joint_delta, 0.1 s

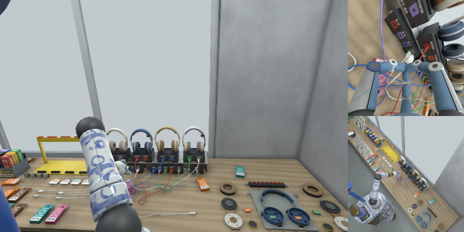R joints -35 54 -6 100 59 -32 30, 661 213 110, 79 -10 -60, 24 -85 46, 0, tips 0 -9 133, 5 3 132, -7 5 133. Torso joints 589. Base. Camera -267 -179 784, 94 8 -33, 7 -100 -4

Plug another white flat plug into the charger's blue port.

R525583504418465504521499t500506496i494497496m506495495 B500500500
